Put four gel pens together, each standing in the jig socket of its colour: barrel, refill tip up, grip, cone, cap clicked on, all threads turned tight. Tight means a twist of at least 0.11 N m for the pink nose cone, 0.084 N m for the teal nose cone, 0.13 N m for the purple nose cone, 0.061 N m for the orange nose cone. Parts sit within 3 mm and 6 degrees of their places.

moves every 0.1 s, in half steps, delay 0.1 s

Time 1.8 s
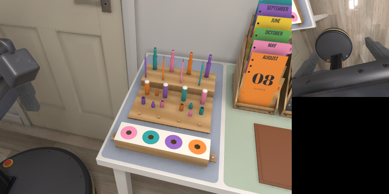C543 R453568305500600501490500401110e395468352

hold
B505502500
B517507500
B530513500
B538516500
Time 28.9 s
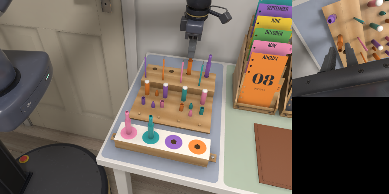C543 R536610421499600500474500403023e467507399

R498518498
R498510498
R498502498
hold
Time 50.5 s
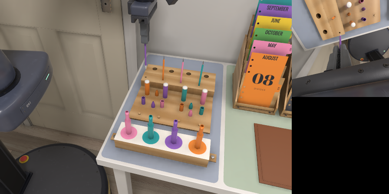C543 R498590415500600500473500404005e437477392

R519440418
R521466405
R524480399
R526488397
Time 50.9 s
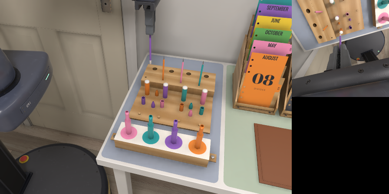C543 R502577399499600501473500404005e432474384

R524492397
R524494397
R524494399
R525492401
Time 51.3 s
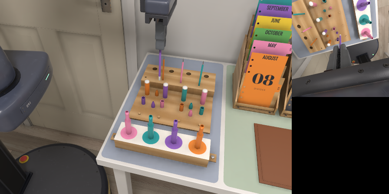C543 R508575376499600501473501404005e435475375

R523494405
R521498414
R517504428
R513510443
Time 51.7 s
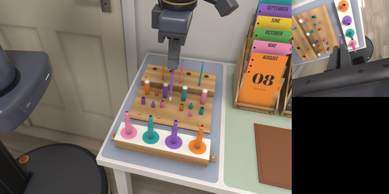C543 R514574356499600501473501404005e440478368

R508516460
R503518481
R499516494
R498508500
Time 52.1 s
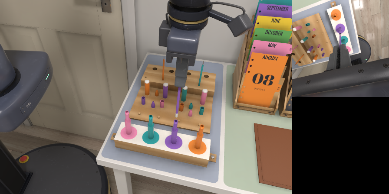C543 R516578347499600501473500404005e443480364

hold
hold
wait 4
R496498501
hold
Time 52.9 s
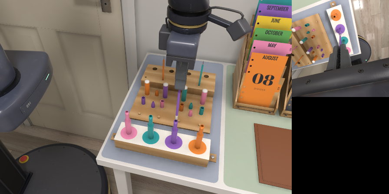C543 R516579347499600500473500404005e444481364

R498500500
hold
hold
R498500500
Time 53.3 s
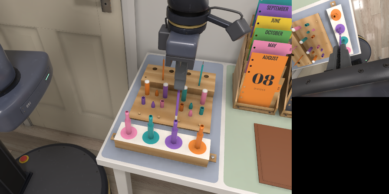C543 R516579347499600500473500404005e443481364

R498504500
R498508500
R498510500
R498510500
R498508500
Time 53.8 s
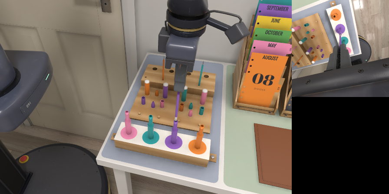C543 R516581347499600500473500404005e444481364

hold
hold
hold
R498512500
R498526498
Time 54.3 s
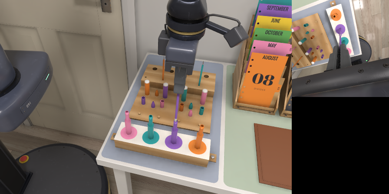C543 R516582347500600500473500404005e445481363

R500544498
R500558498
R500564500
R498564500
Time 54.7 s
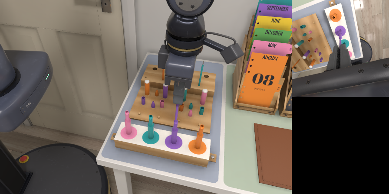C543 R516591347499600500473500404005e448484362

R498554500
R498544500
R500530500
R498518498500500500512
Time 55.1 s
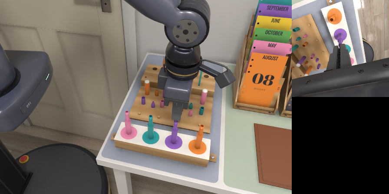C543 R516604347499600500473500404005e454489361

R498506498
R498502500
hold
hold
